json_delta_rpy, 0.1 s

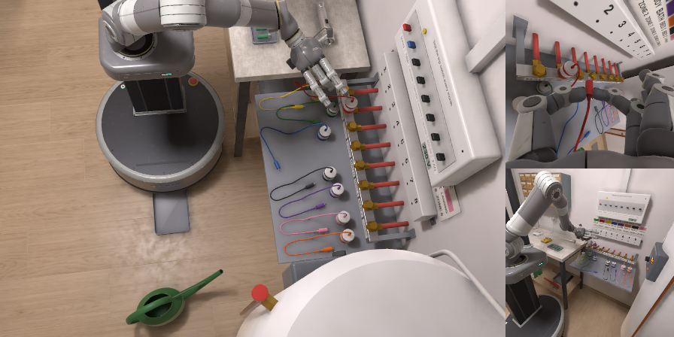R 270 605 240, 60 62 -51, 74 -18 65, 7, tips 0 -17 156, 30 94 176, 0 13 160, -30 94 176. Base. Camera 955 190 1597, -30 9 -95, 11 99 6

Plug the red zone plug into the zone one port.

{"arm": {"position": {"x": -4.2, "y": 13.4, "z": 4.1}, "rotation": {"roll": -0.3, "pitch": -2.6, "yaw": 4.3}, "grip": 0.00}}
